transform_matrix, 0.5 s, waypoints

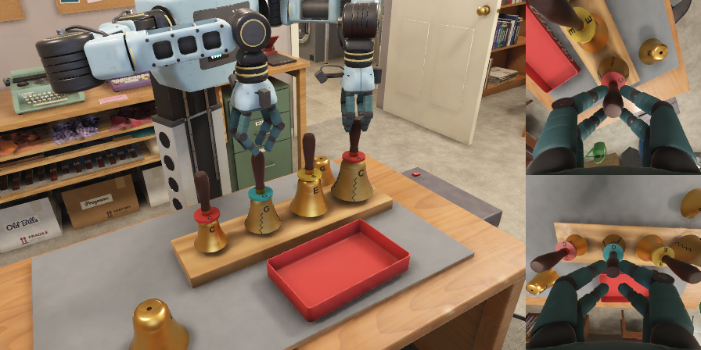R 422 -222 252, -1 0 -100, 30 95 0, 14, tips 19 -16 131, 19 15 131, -19 15 131, -19 -15 131. L 507 12 236, 0 0 -100, -65 76 0, 15, tips 19 16 131, 19 -15 130, -19 -15 130, -19 15 131. Base. Camera 946 -747 599, -61 62 -49, 74 67 -6
right matrix: -0.955 0.297 -0.008 0.422 0.297 0.955 -0.002 -0.222 0.007 -0.004 -1.000 0.252; gripper: 0.014; thumb: 0.019 -0.016 0.131; index: 0.019 0.015 0.131; middle: -0.019 0.015 0.131; ring: -0.019 -0.015 0.131
left matrix: -0.758 -0.652 -0.003 0.507 -0.652 0.758 -0.002 0.012 0.004 0.000 -1.000 0.236; gripper: 0.015; thumb: 0.019 0.016 0.131; index: 0.019 -0.015 0.130; middle: -0.019 -0.015 0.130; ring: -0.019 0.015 0.131
base: 0.000 0.000 0.000

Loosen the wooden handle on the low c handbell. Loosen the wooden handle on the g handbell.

right matrix: -0.947 0.322 -0.001 0.421 0.322 0.947 -0.004 -0.222 0.000 -0.004 -1.000 0.216; gripper: 0.017; index: 0.019 0.017 0.131; middle: -0.019 0.017 0.131; ring: -0.019 -0.017 0.131
left matrix: -0.756 -0.655 -0.001 0.508 -0.655 0.756 -0.002 0.013 0.002 -0.001 -1.000 0.233; gripper: 0.017; thumb: 0.019 0.017 0.131; index: 0.019 -0.017 0.131; middle: -0.019 -0.017 0.131; ring: -0.019 0.017 0.132
